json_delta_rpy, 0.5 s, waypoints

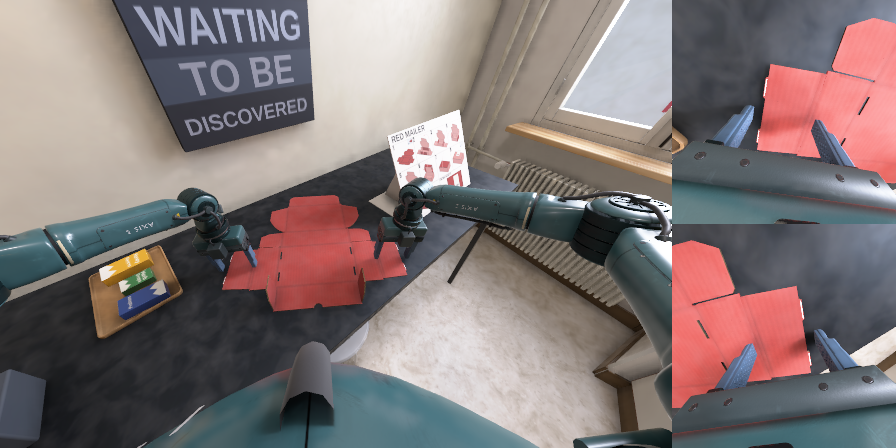R 518 -205 21, 0 10 -99, 1 -99 -10, 81. L 517 231 22, 0 -10 -99, 0 -99 10, 81. Base. Camera 112 -7 518, 74 -6 -67, -9 -100 0

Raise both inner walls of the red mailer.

{"right": {"position": {"x": 0.6, "y": 15.0, "z": 2.7}, "rotation": {"roll": -2.8, "pitch": -0.3, "yaw": 0.0}, "grip": 1.00}, "left": {"position": {"x": 0.3, "y": -14.0, "z": 3.1}, "rotation": {"roll": 2.8, "pitch": 0.0, "yaw": 0.0}, "grip": 1.00}, "base": {"forward": 0.1, "left": 0.0, "turn_left": 0.0}}
